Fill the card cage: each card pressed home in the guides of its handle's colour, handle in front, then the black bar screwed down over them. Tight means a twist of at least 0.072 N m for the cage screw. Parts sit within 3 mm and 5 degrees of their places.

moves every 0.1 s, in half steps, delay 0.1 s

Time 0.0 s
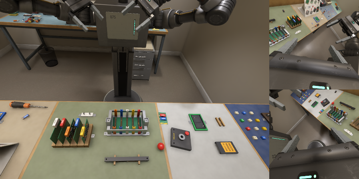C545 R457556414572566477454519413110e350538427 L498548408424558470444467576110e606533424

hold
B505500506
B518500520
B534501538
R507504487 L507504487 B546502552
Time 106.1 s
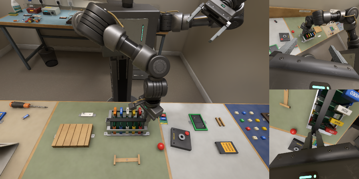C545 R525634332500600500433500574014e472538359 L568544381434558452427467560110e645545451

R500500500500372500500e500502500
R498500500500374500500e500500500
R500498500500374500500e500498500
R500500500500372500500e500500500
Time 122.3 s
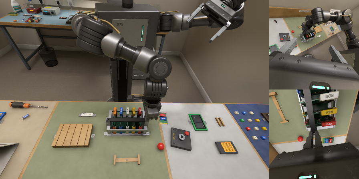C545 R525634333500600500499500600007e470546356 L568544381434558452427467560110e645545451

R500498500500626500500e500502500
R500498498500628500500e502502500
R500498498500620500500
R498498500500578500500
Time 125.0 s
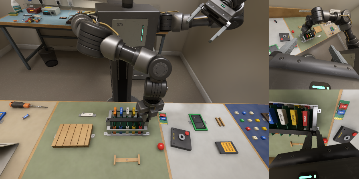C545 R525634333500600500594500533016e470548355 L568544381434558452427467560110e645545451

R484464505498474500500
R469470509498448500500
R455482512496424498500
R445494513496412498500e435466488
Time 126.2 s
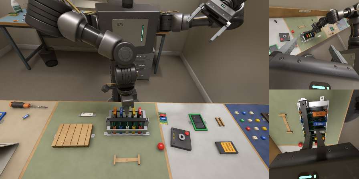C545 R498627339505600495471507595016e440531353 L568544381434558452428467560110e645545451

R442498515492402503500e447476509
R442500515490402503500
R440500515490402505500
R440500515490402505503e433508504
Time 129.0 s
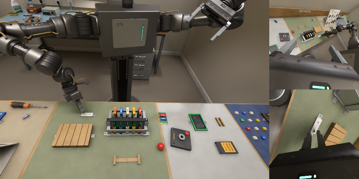C545 R437651354528592472565461435019e361563378 L568544381434558452427467560110e645545451

hold
hold
hold
R504510496
R506520495
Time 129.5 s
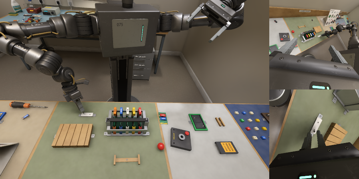C545 R437652354528592472565461435019e361564378 L568544381434558452427467560110e645545451

R507522493
R505520494
R504512496
hold
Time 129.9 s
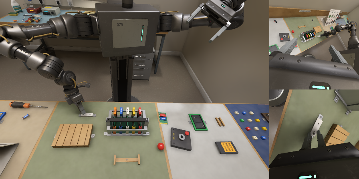C545 R438656353528592472565461435019e362565376 L568544381434558452427467560110e645545451

hold
R500498500498500500481
hold
R500500500500500500500
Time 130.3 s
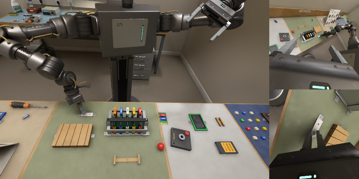C545 R438656353528592472565460436009e363565376 L568544381434558452427467560110e645545451

hold
hold
hold
R496488504
R493474507
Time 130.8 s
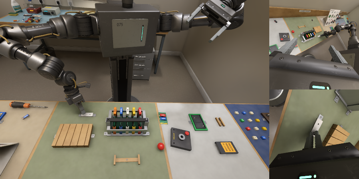C545 R438656353528592472565460435007e362565376 L568544381434558452427467560110e645545451

R491456509506500505500
R493442509511500511500
R497428506519500518500
R500418502524500524500
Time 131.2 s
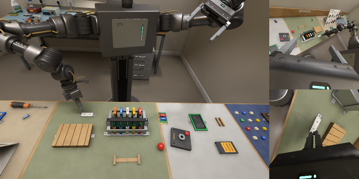C545 R437646355524594476567466434007e362561376 L568544382434558452427467560110e645545451

R502412498528500528500e570404456
R510412495526498528500
R536424481522492526500
R563442463516486519500
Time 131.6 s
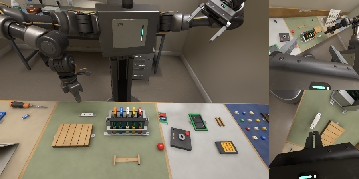C545 R438629354507600493572491431007e375543369 L568544381434558452427467560110e645545451

R585468451511482511500
R595488444504482504500
R597500444500480500500
R595500444498480498500e601492469
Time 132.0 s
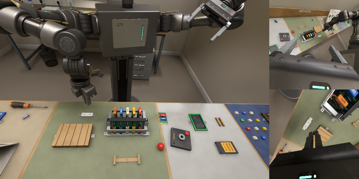C545 R456623344499600500580501440007e397534358 L568544381434558452427467560110e645545451

R593500446498480498500e599492474
R589502449498482500500
R568512460500486500500
R547522472500490500500
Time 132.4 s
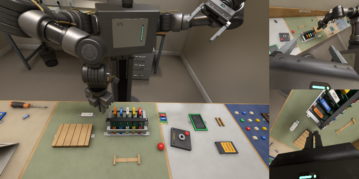C545 R474623333499600500587501451007e418533353 L568544381434558452427467560110e645545451

R521526486
R504524496498498498500
R498514500
hold
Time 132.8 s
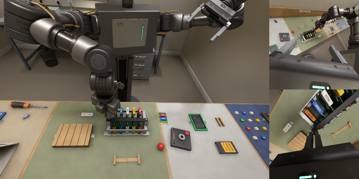C545 R478628331500600500589500454007e425537351 L568544381434558452427467560110e645545451

hold
hold
hold
hold
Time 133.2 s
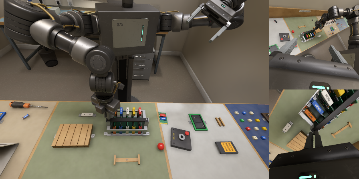C545 R479629331500600500589500454007e424537350 L568544381434558452428467560110e645545451

hold
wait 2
R500502500
R500506500
R500510500
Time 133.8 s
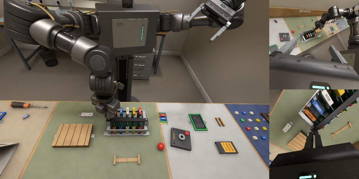C545 R478629331500600500589500454007e424537350 L568544381434558452427467560110e645545451

R502510500
R502510500
R500510500
R500510502
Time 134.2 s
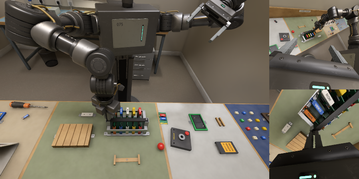C545 R479631331500600500589500454007e425538350 L568544381434558452427467560110e645545451

R500510500
R500510500
R498510500
R498508500
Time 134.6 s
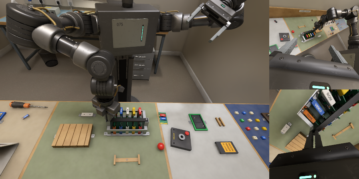C545 R479633331500600500589500454007e425540349 L568544381434558452427467560110e645545451

hold
hold
hold
R500504500500520500500
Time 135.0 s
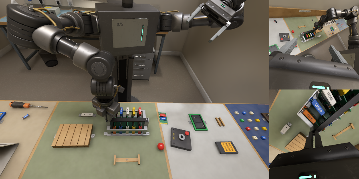C545 R479633331500600500589500454007e425540349 L568544382434558452427467560110e645545451

R500504500500546500500
R500504500500582500500
R500504500500610500500
R500504500500624500500e498502500
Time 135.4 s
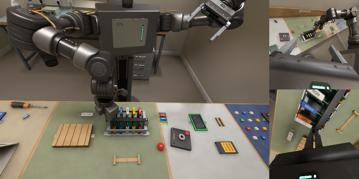C545 R479633331500600499564500423007e425542349 L568544381434558452427467560110e645545451

R500504500500628500500
R500504500500630500500e498502500
R500504500500628500500e500498500
R500504500500628500500
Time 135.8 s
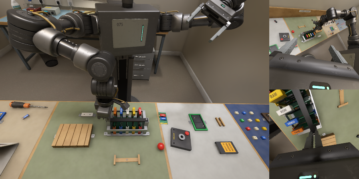C545 R479633331500600500480500402008e425543349 L568544381434558452427467560110e645545451

R500504500500628500500e498508498
R500504500500628500500e496496502
R500504500498630500500
R500504500498628500500e500500500
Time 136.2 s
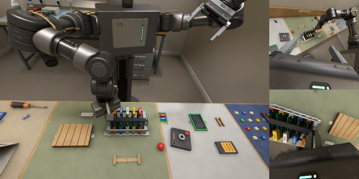C545 R479633331500600500411500455007e425543349 L568544381434558452427467560110e645545451

R498504500500628500500e500500500
R498502500500628498500
R498502500500628500500e500500500
R498502500500628500500e502498500
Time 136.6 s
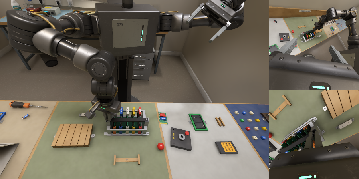C545 R479633331500600499409500541008e424543349 L568544381434558452427467560110e645545451

R498502500500628500500e502500500
R498502500500626500500e500500500
R498502500500628500500
R498502500500628500500e502498500
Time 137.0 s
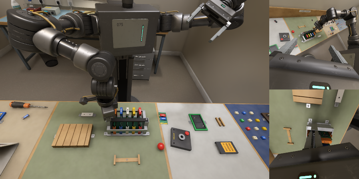C545 R479633331500600500475500597008e424543349 L568544381434558452428467560110e645545451

R498502500500628500500e502498500
R498502500500628500500e500500500
R498502500500628500500e500500500
R498502500500628500500e500502500
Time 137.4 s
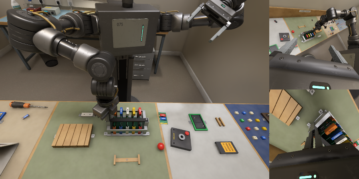C545 R479633331500600500561500579007e425543349 L568544381434558452427467560110e645545451

R498502500500618500500
R498502500500578500500
R498502500500532500500
hold
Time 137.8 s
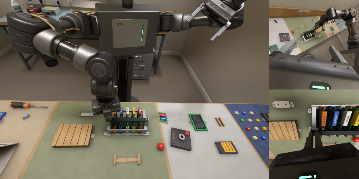C545 R479633331500600500597500524007e424544348 L568544381434558452428467560110e645545451

hold
R498502500500456500510e502490502
R498502500500412500506
R498502500500384500500
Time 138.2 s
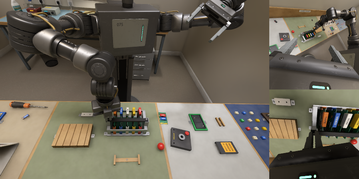C545 R479633331500600500591500541008e424544349 L568544381434558452428467560110e645545451

R498502500500376500500e508480505
R498502500500372500500
R500500500500372500500
R500500502500372500500e511476507
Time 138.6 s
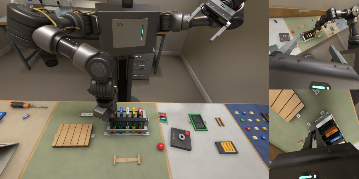C545 R478634331500600500528500596014e425540349 L568544381434558452427467560110e645545451

R502498500500372500500
R502498500500372500500
R500500500498372500500e500494502
R498500500500374500500
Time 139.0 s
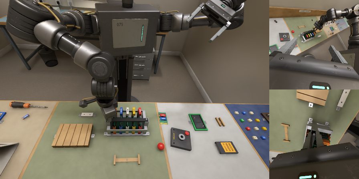C545 R479634331500600500442500582014e428536351 L568544381434558452428467560110e645545451

R498500500500374500500e500500500
R500498500500372500500
R500500502500372500500e500500500
R500500500500372500500e498506498
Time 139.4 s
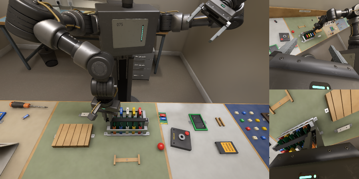C545 R478634331500600500400500506014e428535351 L568544381434558452427467560110e645545451

R500500500500372500500
R500500500500372500500e496502500
R500500500500372500500
R500500500500374500500e498506498
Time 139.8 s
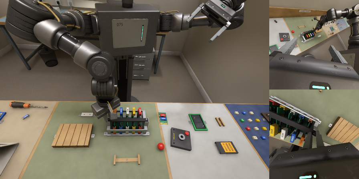C545 R479634331500600500433500425014e428535351 L568544381434558452427467560110e645545451

R500498500500374500500
R498500500500374500500e500502500
R500500500500372500500e500502500
R500500500500374500500
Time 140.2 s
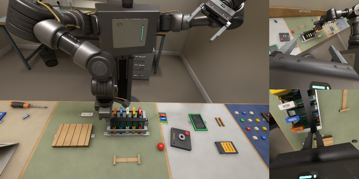C545 R479634331500600500516500401014e427535351 L568544381434558452427467560110e645545451

R500500500500374500500e500500500
R500500500500372500500
R500500500500382500500
R500500500500424500500
